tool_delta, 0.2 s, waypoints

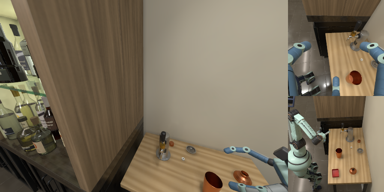R 294 339 203, -68 55 49, 71 31 64, 113, tips 0 -66 146, 55 32 146, -55 32 146. Camera 727, 0 34 94, 100 0 0

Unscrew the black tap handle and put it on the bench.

R514512510512476514483t500506500i489494500m511494500
